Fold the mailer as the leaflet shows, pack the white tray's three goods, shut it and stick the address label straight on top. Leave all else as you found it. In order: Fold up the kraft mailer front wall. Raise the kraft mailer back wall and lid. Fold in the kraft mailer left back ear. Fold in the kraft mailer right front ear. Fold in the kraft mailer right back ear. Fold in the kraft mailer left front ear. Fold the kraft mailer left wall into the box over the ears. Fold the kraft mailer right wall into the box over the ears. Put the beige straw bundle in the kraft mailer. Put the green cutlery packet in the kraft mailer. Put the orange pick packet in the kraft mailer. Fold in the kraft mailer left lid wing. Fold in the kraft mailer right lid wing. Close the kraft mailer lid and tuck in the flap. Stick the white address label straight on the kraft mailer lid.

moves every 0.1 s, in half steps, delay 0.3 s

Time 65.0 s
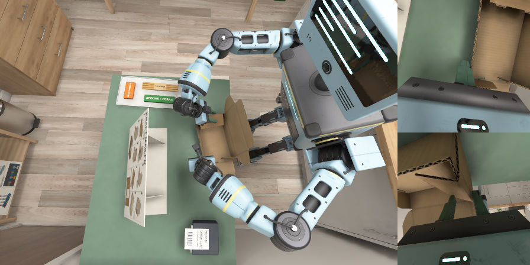C574 R532716329572569505488506599039e531658390 L511713280494591540599500514000e573642213

L507500503500498500536
hold
L500502500500500500500
hold
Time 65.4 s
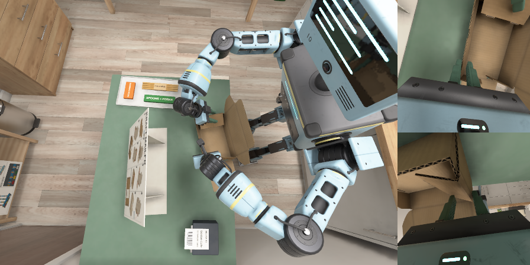C574 R532716329572569505488506599039e531658390 L515711281492593537598501520035e575638212

L500506500
L503524500e495504504
L508542501e492508506
L510550503e491516504
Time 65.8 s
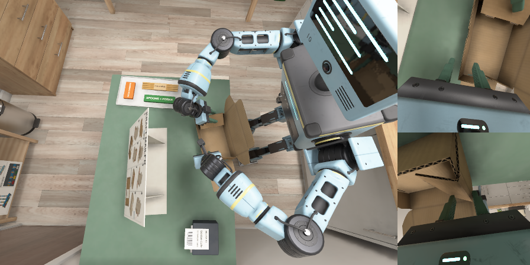C574 R532716329572569505488506599039e531658390 L515712281492593537598501520042e575638212

L510548503
L507528503
hold
hold
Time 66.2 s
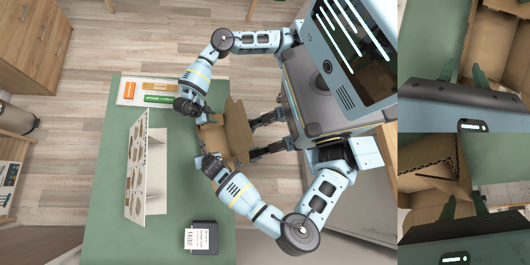C574 R532716329572569505488506599039e531658390 L517721282492593537598500520042e573641213

L499500498500500500460
L499500498500500500460
L500500500500500500460
hold
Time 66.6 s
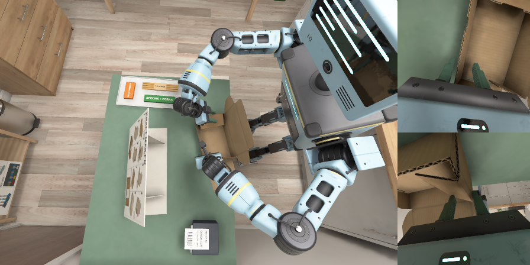C574 R532716329572569505488506599039e531658390 L517723282492593537598501520034e573642213

hold
hold
hold
hold
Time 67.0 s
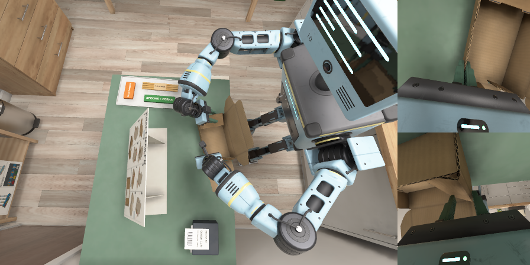C574 R532716329572569505488506599038e531658390 L517723282492593537598501520003e573642213

hold
R503518508503498500500
R507530513504494502500
R507540517507494503500
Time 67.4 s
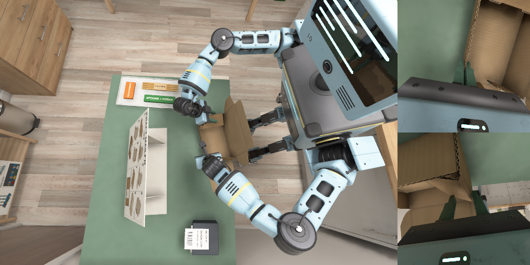C574 R532716329572569505488506599038e531658390 L517723282492593537598501520002e573642213

R510550520510494503500
R513560525514492505500
R515570528516492506500
R498502501500500500500 L498502501
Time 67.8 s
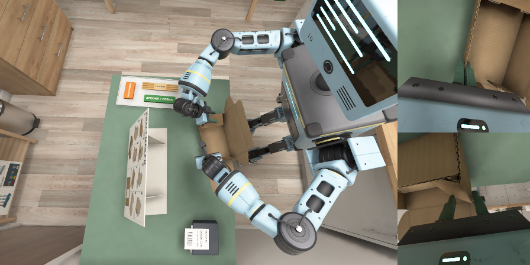C574 R533717329572569507484506599040e531659390 L517723282492593537598500520002e573642213

hold
hold
L498502501500500500500
hold
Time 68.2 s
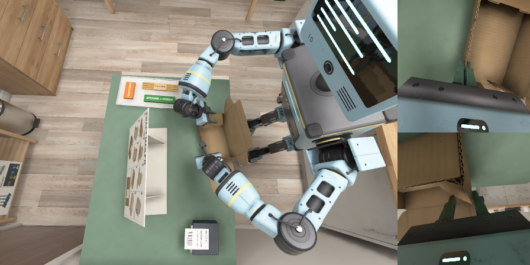C574 R532717329573568505484509598039e531660390 L517723282492593537598500520002e573642213

hold
hold
hold
R503504510497510500516 L500506500
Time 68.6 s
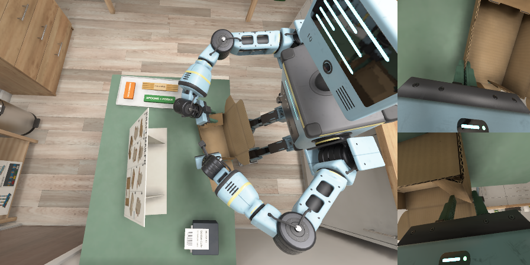C574 R533717329572569507483507598038e531659390 L517723282492593537598500520002e573642213

R506506518490522497500 L500512500
R509506516489528495500
R510504507489528495500
R512504503490528497500
R514504502490528497500
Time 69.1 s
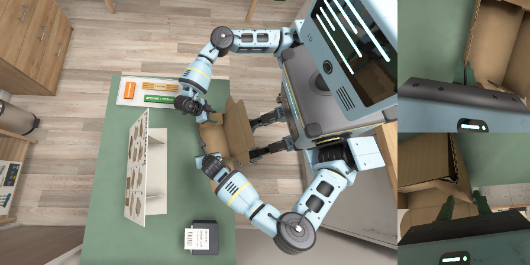C574 R534717332573568496494511599055e531660399 L517723282492593537598501520002e573642213

R513506501489528495500
R514506499489526495500
R516506501489526495500e516506553
R516506498489528495500
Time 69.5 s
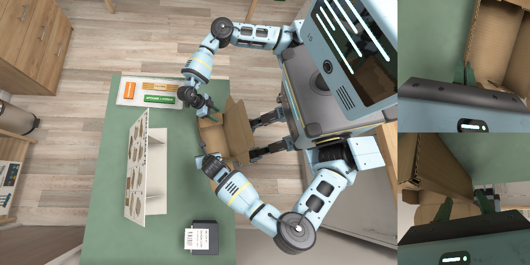C574 R537718332572565476516519597055e533662412 L517723282492593537598501520002e573642213

R516506498492528496500
R518506497492526496500
R516506496489526495500
R515506497489526495500
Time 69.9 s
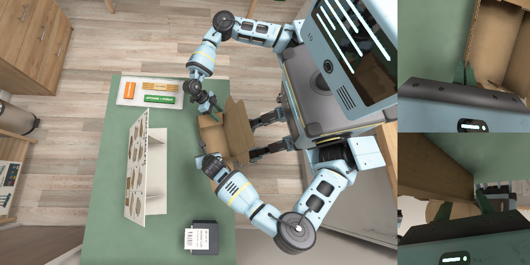C574 R541718331566559453539527588055e537664423 L517723282492593537598501520002e573642213

R505506496
R493504497499504498500
R485502496
R482502498
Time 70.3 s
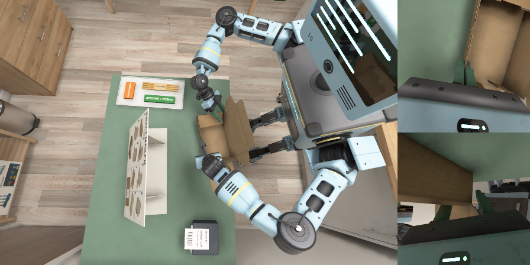C574 R543719330559554439553531579055e541667431 L517723282492593537598501520002e573642213

R483502497
R484502499
R489502498
hold
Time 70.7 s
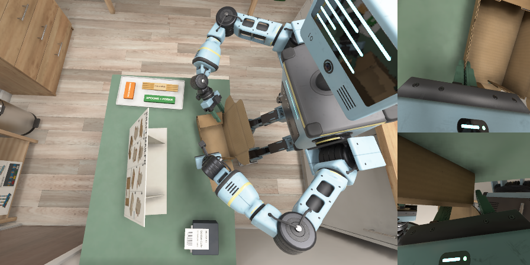C574 R541719330559553439554531579054e540668430 L517723282492592537598501520003e573642213

R494502499501502502500
hold
R496502498500502500505
R493500497499512498500
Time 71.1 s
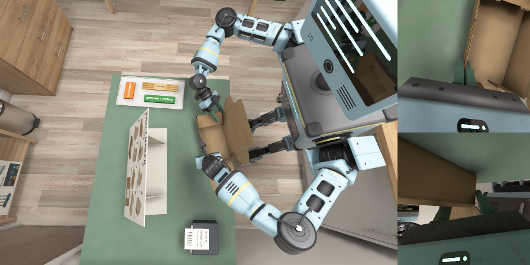C574 R540719330559554439553530579055e540668429 L517723282491592537598501521002e573642213

R493496497499522496500
R496494501500524493500
R494494499500526493500
R490494497499530491500
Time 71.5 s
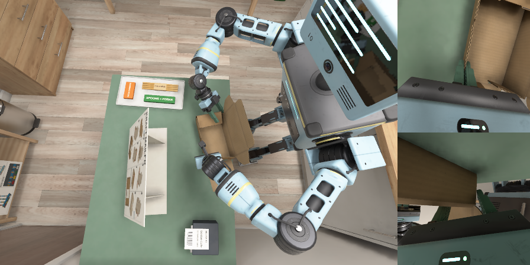C574 R539719329555552435560530574060e541668432 L517723282491592537598501521002e573642213

R484496494499530491500
R484498494500520493500
R488500497500508497500
R490508497 L503512500
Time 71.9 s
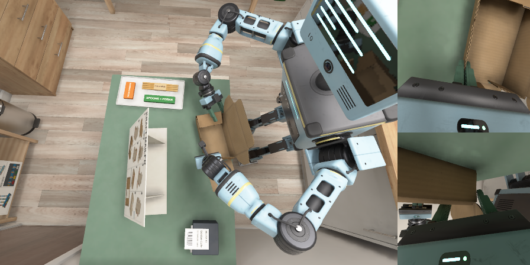C574 R538718329545549425574526562061e545668438 L517723282491592537598501521002e573642213

R492514496
R495516496
R496516498
R497512500
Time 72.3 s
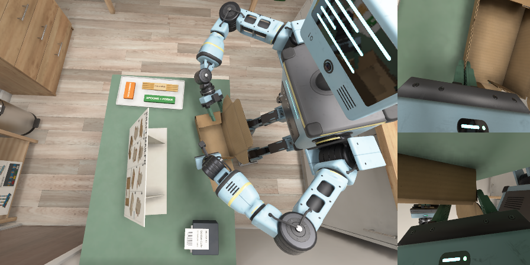C574 R537718329542548423578524558060e545668438 L517723282491592537598501522003e573642213

hold
hold
R496510498502500499493
R493510497
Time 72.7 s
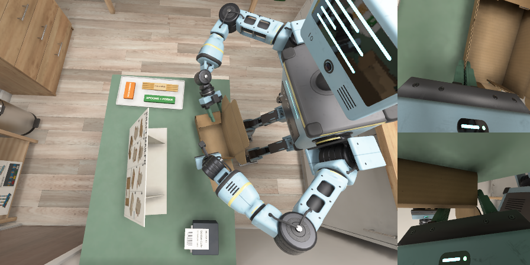C574 R537719329541548423578525557060e545669438 L517723282490592537598501522003e573642213

hold
R492510496
R492512496
R492514496500502497506
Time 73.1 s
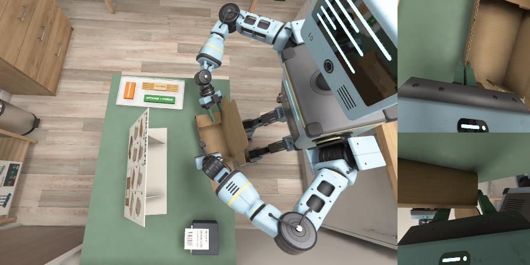C574 R537720329542549423577526558058e545669437 L517723282490592537598501522003e573642213

R492518496
R492520496
hold
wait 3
R494522492
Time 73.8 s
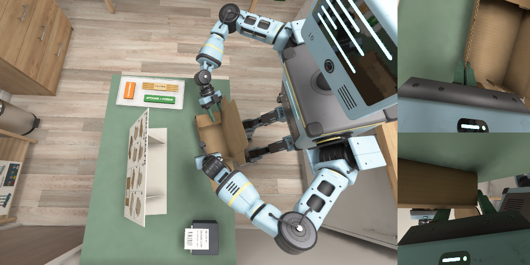C574 R537720329542548423577525558058e544669437 L517723282490592537598501522003e573642213

R495522486
R497522482
R498520480
R496518484499504498500
R495518489
hold
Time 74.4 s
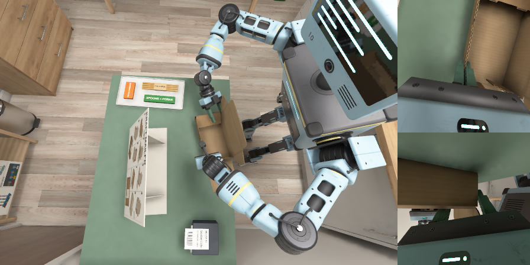C574 R537720327543549424577525559058e543669435 L517723282490592537598502522003e573642213

hold
R495518496502496499510
R494520499503488500500
R497512502503484500500
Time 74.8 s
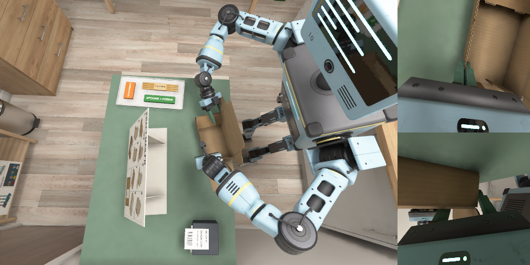C574 R538720326542549424577525559058e543669435 L517723282490592537598502522003e573642213

R497508507506484501500
R496506508507482503500
R496506508507480503490
R495504506506480501500
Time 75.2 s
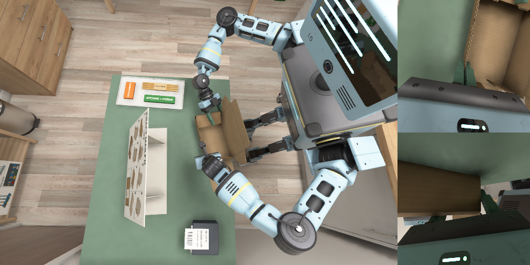C574 R537722327549552430571524566069e541669431 L517723282491592537598501522003e573642213

R492504506506482501500e486488473
R492506506506484501500
R492504506507482503500
R492504506507482503500
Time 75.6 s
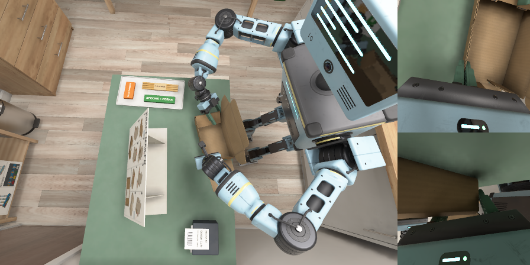C574 R537723328558556441558522578060e538667426 L517723282490592537597502523003e573642213

R492504506505482504500
R492504506505480504500
R492502506507480503500
R494502505507480503500
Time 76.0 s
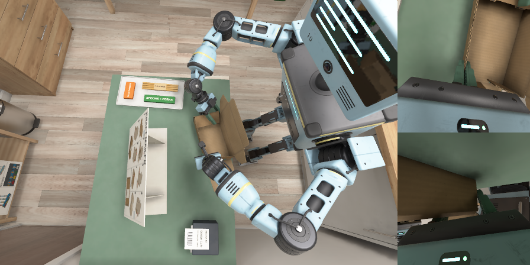C574 R537723330564559450549519585059e536666421 L516723282490592537597502523003e573642213

R495502506505480504493
R495504506505482504500
R492504503507482503500
R494502502507482503500
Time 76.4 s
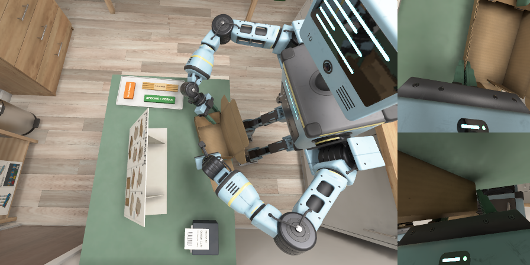C574 R535724331569562464534516593053e534665414 L517723282490592537598501522003e573642213

R496502501507482503500
R495504504507482503500
R496504505507482503500
R496504505507482503500
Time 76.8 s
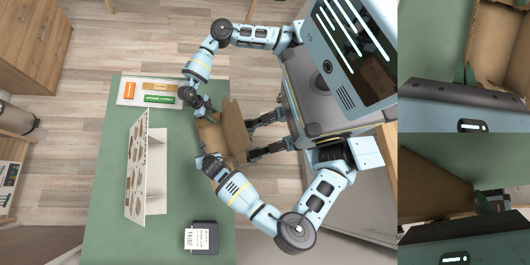C574 R534724331572565475522513597052e532664407 L517723282491592537598501522003e573642213

R496502505507482503486
R497502502507482503500
R497504500507482503500
R498504497507482503500
